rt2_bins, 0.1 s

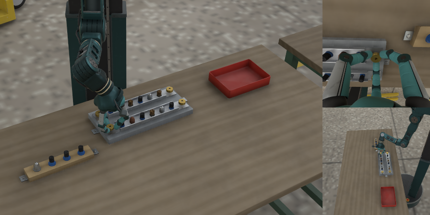R 410 46 44, 0 0 -100, -3 -100 0, 22, tips 0 -19 151, 16 9 152, -18 10 152. Base. Camera 1784 60 1229, -77 9 -63, 8 100 4

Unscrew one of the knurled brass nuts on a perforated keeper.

0 127 128 128 128 128 84 214 128 128 128 128 128 128 128 128 128 128 128 128
